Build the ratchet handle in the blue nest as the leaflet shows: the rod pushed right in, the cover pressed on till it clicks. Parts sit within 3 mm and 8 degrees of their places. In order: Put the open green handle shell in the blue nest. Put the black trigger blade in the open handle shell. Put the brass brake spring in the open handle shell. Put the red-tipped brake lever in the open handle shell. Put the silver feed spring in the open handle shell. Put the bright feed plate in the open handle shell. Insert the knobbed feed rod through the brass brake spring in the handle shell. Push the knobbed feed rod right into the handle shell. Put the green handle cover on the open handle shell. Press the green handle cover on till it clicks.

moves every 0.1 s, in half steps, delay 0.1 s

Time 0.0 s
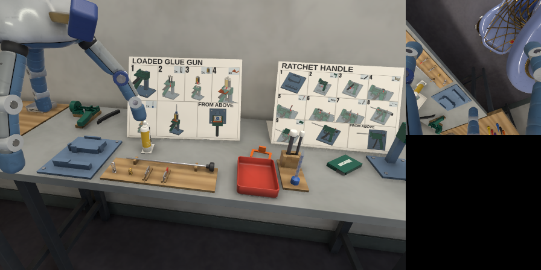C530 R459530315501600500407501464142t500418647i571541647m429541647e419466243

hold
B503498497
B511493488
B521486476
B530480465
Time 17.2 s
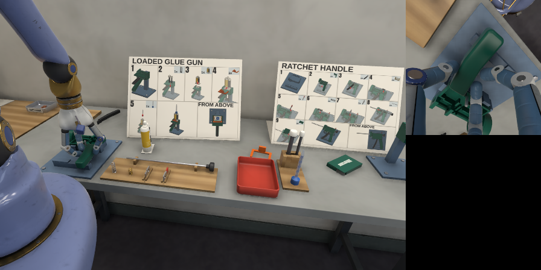C530 R410600399500600501400500492028t500469647i513512643m489512643e404468355

Rt500495499i509503501m491503501
Rt500495500i515505503m484505503
Rt500498500i513504503m482505504
Rt500501500m490503502
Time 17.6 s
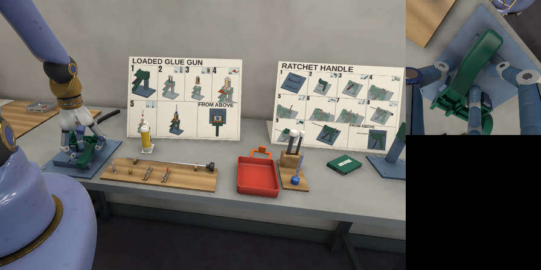C530 R410600399500600501400501492048t500464646i525516645m475516645e404468356

Rt500503500m496501501
Rt500502500
hold
hold
R500474500
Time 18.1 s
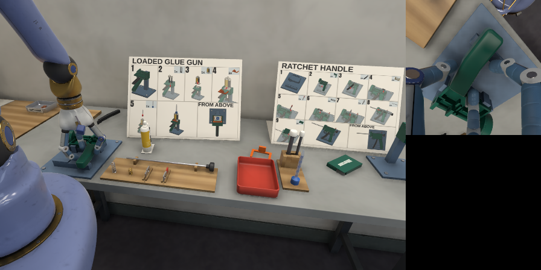C530 R410600399500600501400501492051t500466646i528517646m471517646e404468356

R499446503500504500500t500502500i499499500m501499500
R498434518500522500500t500505500i497498500m503498500e498482456
R495436539500544500500
R491454556500560500500t500505500i497498500m503498500
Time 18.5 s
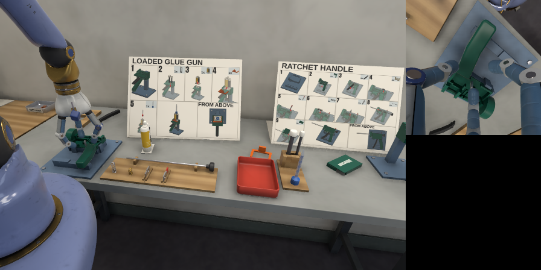C530 R409587403500600501400500509045t500470646i526515646m473516646e404464347

R490474566501572502500t500504500i497498500m503498500
R490490569501578502500i497498500m503498500
R490498569501578502500t500501500i500500501m500500501
R490500569501578502500t500505498i494497498m506496498e459534543
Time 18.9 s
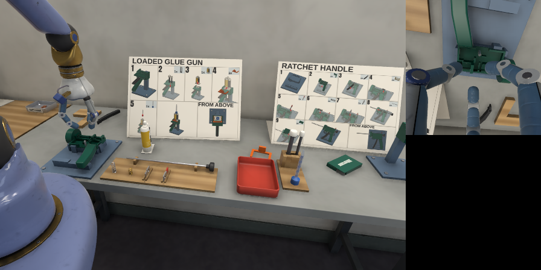C530 R407583417500600501421499561038t500474646i524513646m476514646e398469355

R491500570504578502500t500500501i499500500m501499500e458536542
R490500569504576502500t500503500i496498499m504498499
R490500569504576502500t500498501i501501501m499501501
R490500569503576501500
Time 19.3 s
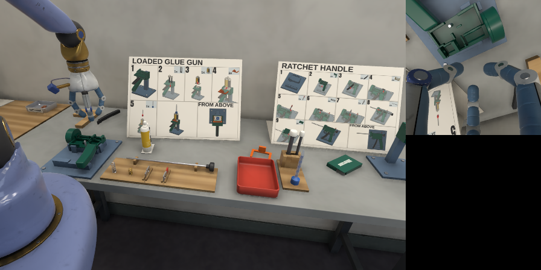C530 R404583433500600502470498595032t500476646i521512646m478512646e389478364

R491498568502576503500i502501501
R491500568502578503500t500499500
R491500568502578503500e478552540
R491500568503576505500e483554540
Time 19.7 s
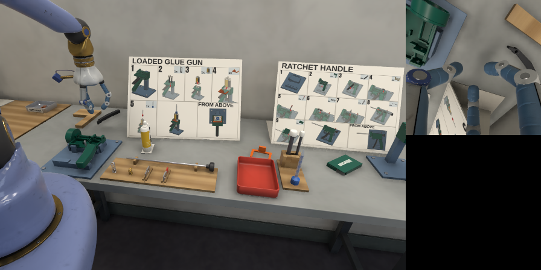C530 R402583448500600503529497596035t500474647i522513646m477513646e384489374

R492500569503576505500
R492500569502578503500
R491502568502578503500
R491504563503576505500
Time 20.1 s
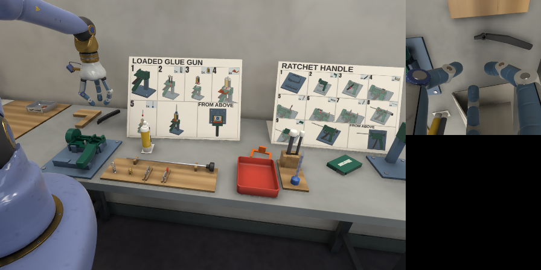C530 R399584463499600504577498564036t500474647i522513646m477513646e383502383

R493508559503578505500
R494516554503578505500
R496524545503576505500
R497534535503578505500
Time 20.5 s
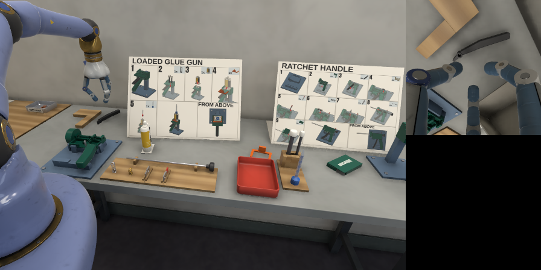C530 R397587475499600505600500509036t500474647i522513646m477513646e387514391

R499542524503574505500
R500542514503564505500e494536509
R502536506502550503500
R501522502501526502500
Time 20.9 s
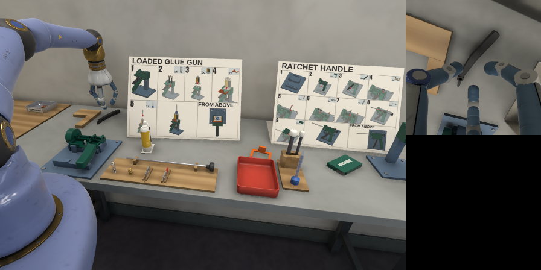C530 R397596478499600507592504462036t500474647i522513646m477513646e387522394

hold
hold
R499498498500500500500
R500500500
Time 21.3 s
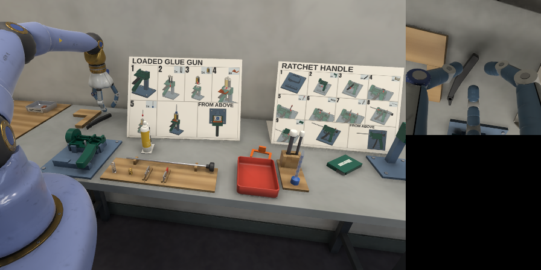C530 R397597478499600507591504459036t500474647i522513646m477513646e387523394

R500500500
hold
R497500495
R490504480497500499500
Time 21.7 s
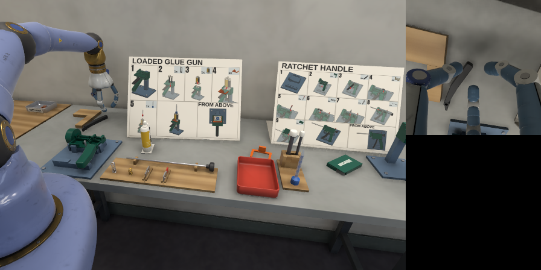C530 R397597478499600507591504459036t500474647i522513646m477513646e387522394

R481506463494500499500
R472510449493500500500
R469510444492500498500
R475508454492500498500
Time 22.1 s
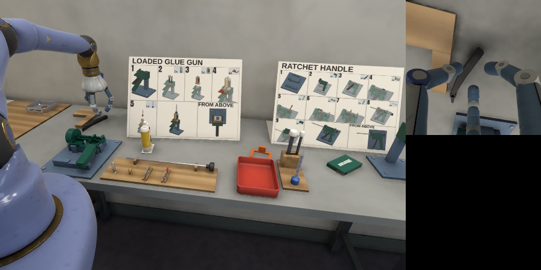C530 R391599468500600503591502459036t500474647i522513646m477513646e378518388

R483506466
R492504484
hold
R500500500497500499500
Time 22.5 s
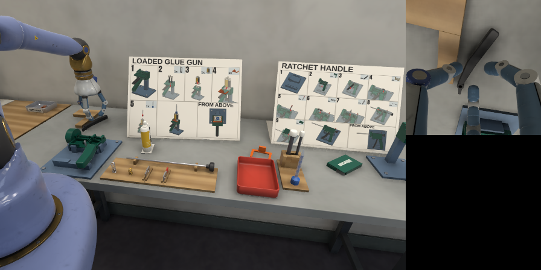C530 R389600463500600501591501459036t500474647i522513646m477513646e375516386

hold
hold
R509504513500506500500
R516512525500510500500t500504499i496497499m504498499
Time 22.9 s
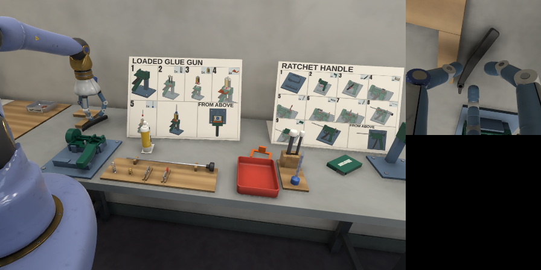C530 R390601464500600500590500457036t500474647i522513646m477513646e376517387

R512522523500508500500t500501500i499499500m501499500
R506524513501506502500t500503499i497498499m503498499
R503524505t500499501i501501501m500500501
R501520502
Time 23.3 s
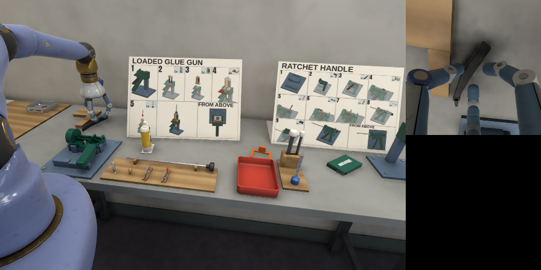C530 R391606468499600500588500453030t500477646i520512646m480512646e379522390

R500512500
R499504498
hold
Rt500504500i497498500m503498500
Rt500510500i492495500m508495500
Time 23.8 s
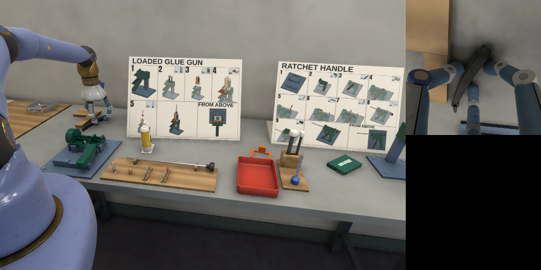C530 R391607468499600500588501453033t500475647i521512647m479512647e379523390

Rt500503499i497498499m503498499
Rt500504498i495497498m505497498
Rm504497497
Rt500507498i495497498m505496498
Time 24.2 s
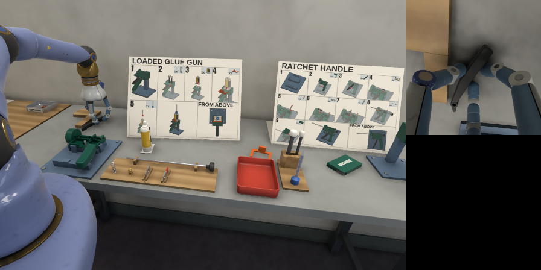C530 R391607468499600500588501453023t500480647i517510646m484510646e379523390

Ri496497499
Rt500505499
Ri498496499
R500496500
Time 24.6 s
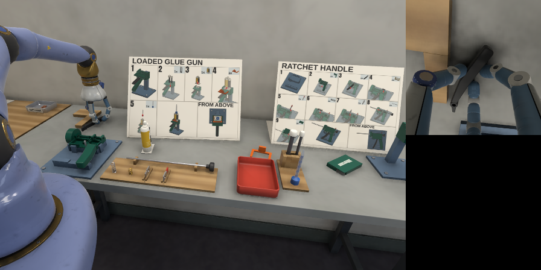C530 R391607468499600500588501453021t500481647i515510646m485510646e379523390

R502480499
R502460499500498500500i496497498m504497498
R500450496500496500500
R500450493500492500500e492476488
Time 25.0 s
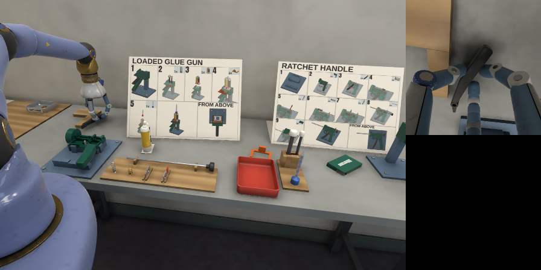C530 R391602467499600500589501454020t500480647i515509646m486510646e379518389

R501450487499486498500
R501454480499478498500
R501456468500462500500
R502460456500448500500m502496499
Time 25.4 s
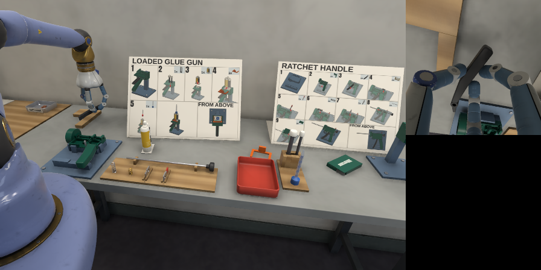C530 R392591464500600500594500467019t500480647i514509646m486510646e377510384

R503472446500436500500
R505484437498428501500
R504494433497424499500e491448456
R503498434499424498500
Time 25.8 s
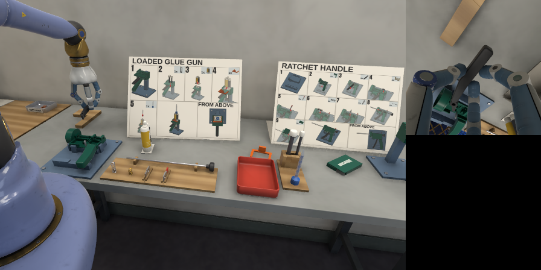C530 R393586451499600500599501516019t500480647i514510646m486509646e374497375

R502500434500424500500
R505500435498424501500m503497499
R504500433497422499500
R502498434499424498500
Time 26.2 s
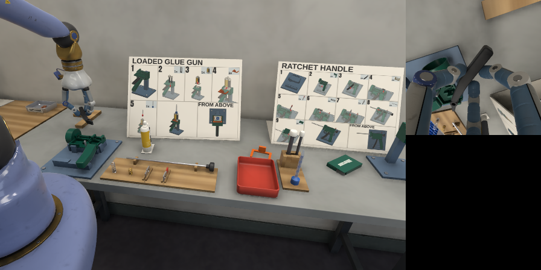C530 R394586437499600500573500568019t500480647i514510646m486509646e377485365

R503498434500424500500e521456458
R504500433500422500500
R504500436499424498500
R504498436497424499500
